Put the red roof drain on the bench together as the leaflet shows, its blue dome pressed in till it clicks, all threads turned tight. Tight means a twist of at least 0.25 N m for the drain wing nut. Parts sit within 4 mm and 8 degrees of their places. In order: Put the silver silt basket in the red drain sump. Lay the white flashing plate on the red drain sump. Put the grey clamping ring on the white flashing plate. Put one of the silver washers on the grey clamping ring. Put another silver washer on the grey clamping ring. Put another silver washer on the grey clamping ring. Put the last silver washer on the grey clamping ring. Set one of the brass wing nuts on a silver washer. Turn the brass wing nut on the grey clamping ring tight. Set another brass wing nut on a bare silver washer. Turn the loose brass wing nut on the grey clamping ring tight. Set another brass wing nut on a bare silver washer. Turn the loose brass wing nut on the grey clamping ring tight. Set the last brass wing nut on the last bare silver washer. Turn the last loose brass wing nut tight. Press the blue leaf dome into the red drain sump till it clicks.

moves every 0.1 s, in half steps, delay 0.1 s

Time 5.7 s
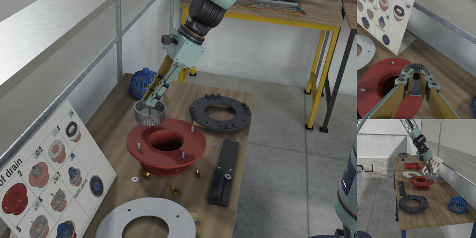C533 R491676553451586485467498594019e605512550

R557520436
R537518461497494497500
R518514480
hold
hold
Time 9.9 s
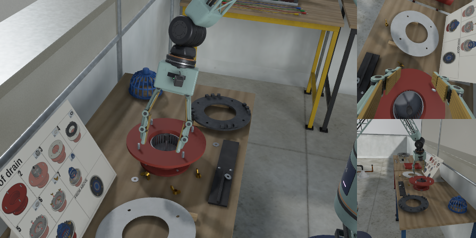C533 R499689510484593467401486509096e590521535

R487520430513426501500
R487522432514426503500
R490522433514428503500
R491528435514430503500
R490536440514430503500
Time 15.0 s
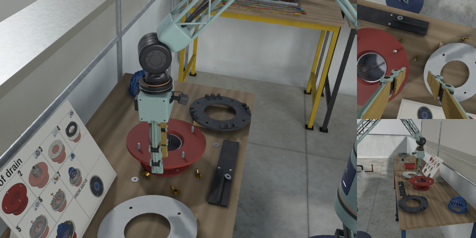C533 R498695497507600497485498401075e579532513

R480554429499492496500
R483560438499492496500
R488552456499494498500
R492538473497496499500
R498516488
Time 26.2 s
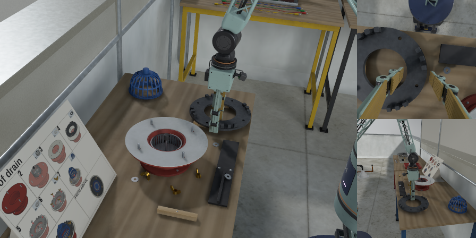C533 R551718587500600501473500404081e594525570

hold
R500500500
hold
hold
hold
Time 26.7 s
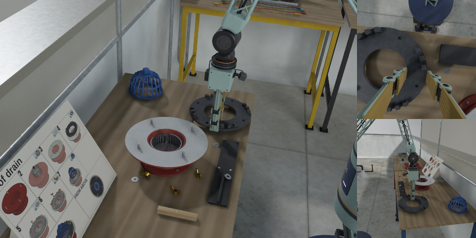C533 R551718587500600501473500404060e594524570

hold
hold
R499494498
R497484497
R489464489502504499500
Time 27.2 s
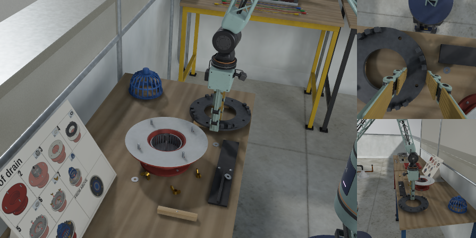C533 R551718587499600500473500404059e594524570

R478448481504506499500
R463436463504510499500
R450430451504512499500
R442430443504512500500
R436434438504512500500
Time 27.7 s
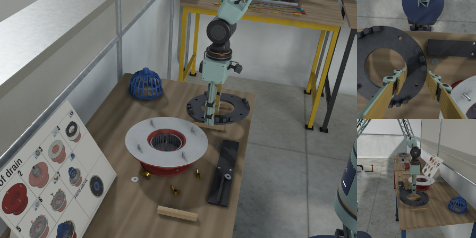C533 R544706580500600499465499406059e599519562

R435446435503514501500
R430454432503514501500
R427466431501512504500
R427478429501514504500
R426488427503514501500
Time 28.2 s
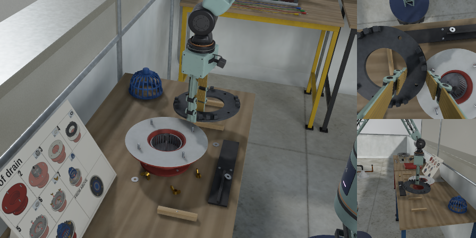C533 R527693563501600499453500412059e598516549

R425494425503514501500
R423496424503514501500
R423496426503514503500
R430496432503512501500
R438498438503512501500
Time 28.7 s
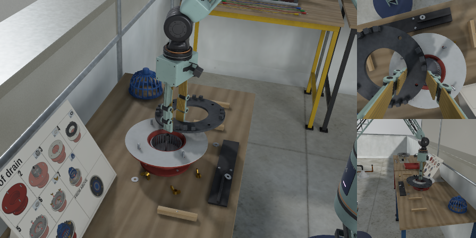C533 R507692544501600499441500420059e589523538

R453498454501508502500
R470498471501504502500
R489494487
hold
hold
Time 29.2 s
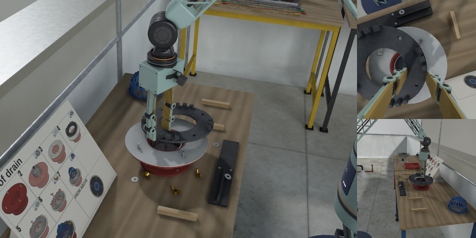C533 R497692533499600499435498424059e584527533

hold
R495498491507500495500
R489498481509500497500
R480500469512500498500
R478500463511500500500
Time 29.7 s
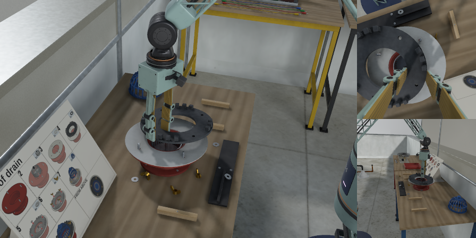C533 R496692532499600500435499424059e583527531

R476500460511498502500
R476500460510498503500
R478498463509500501500
R482498468508500499500
R491500482
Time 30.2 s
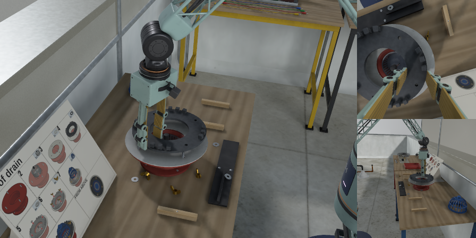C533 R489693522496600507435503424059e580530522

R497502493
R500508500
R501510502
R501510502
R502506499
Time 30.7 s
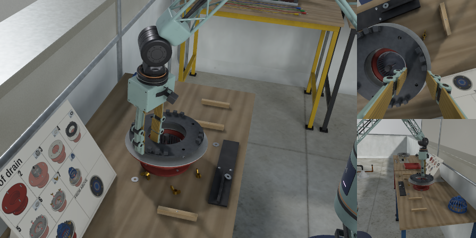C533 R488696520495600508436503423059e579532521

hold
R502496499505500496500
hold
hold
R500498500
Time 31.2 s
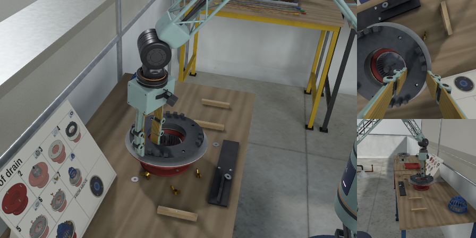C533 R488697520496600508436504423059e578533520

R500502500502500499500
R500508500
R502508499500500500500
R502506499
R502504499501500497500
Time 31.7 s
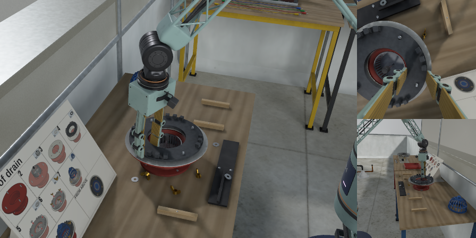C533 R488699520494600507436501423059e578533521

hold
R500500500502500499500
hold
hold
R500496500503500497500
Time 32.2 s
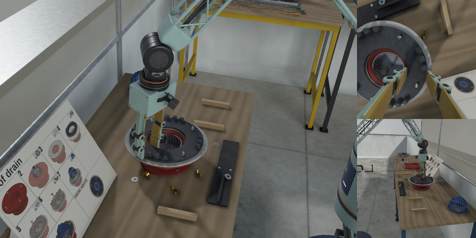C533 R488700520494600506436501423059e578533521

hold
hold
hold
R500500500500500500511
hold
hold
